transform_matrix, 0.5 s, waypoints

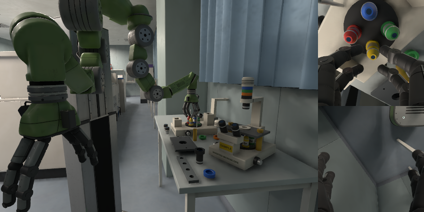R 232 -446 1007, 0 0 -100, 0 100 0, 126, tips 18 -74 147, 18 74 147, -18 74 147, -18 -74 147. L 302 485 928, -1 -3 -100, 92 -40 0, 25, tips 18 21 146, 18 -20 147, -18 -20 146, -18 20 147. Base. Camera 530 -648 1195, -38 91 -17, 93 38 -2
right matrix: -1.000 0.000 -0.001 0.232 0.000 1.000 0.000 -0.446 0.001 0.000 -1.000 1.007; gripper: 0.126; thumb: 0.018 -0.074 0.147; index: 0.018 0.074 0.147; middle: -0.018 0.074 0.147; ring: -0.018 -0.074 0.147
left matrix: 0.399 0.917 -0.009 0.302 0.917 -0.399 -0.027 0.485 -0.028 0.002 -1.000 0.928; gripper: 0.025; thumb: 0.018 0.021 0.146; index: 0.018 -0.020 0.147; middle: -0.018 -0.020 0.146; ring: -0.018 0.020 0.147
base: 0.000 0.000 0.000

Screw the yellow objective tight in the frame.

right matrix: -1.000 0.000 -0.001 0.232 0.000 1.000 0.001 -0.446 0.001 0.001 -1.000 1.007
left matrix: -0.616 0.787 0.038 0.304 0.786 0.617 -0.046 0.484 -0.059 0.002 -0.998 0.931; gripper: 0.029; thumb: 0.018 0.023 0.146; index: 0.018 -0.023 0.147; middle: -0.018 -0.023 0.147; ring: -0.018 0.022 0.147
